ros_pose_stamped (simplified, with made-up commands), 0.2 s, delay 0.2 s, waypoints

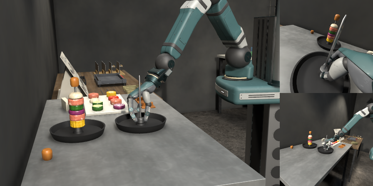R 527 374 878, -5 42 -91, 99 11 0, 10, tips 11 29 125, 17 62 125, 7 44 70. Base. Camera 536 1433 1200, -1 -98 -21, -100 2 -3
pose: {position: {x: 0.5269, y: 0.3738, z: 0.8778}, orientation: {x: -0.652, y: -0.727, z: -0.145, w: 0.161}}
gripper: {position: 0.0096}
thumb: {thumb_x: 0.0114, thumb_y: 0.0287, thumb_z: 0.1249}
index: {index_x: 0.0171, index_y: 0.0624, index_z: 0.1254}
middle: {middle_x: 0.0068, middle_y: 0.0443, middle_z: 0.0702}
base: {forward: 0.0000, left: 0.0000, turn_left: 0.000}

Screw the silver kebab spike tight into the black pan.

pose: {position: {x: 0.5268, y: 0.3740, z: 0.8792}, orientation: {x: -0.653, y: -0.726, z: -0.145, w: 0.161}}
gripper: {position: 0.0166}
thumb: {thumb_x: 0.0116, thumb_y: 0.0241, thumb_z: 0.1250}
index: {index_x: 0.0181, index_y: 0.0678, index_z: 0.1255}
middle: {middle_x: 0.0068, middle_y: 0.0442, middle_z: 0.0702}
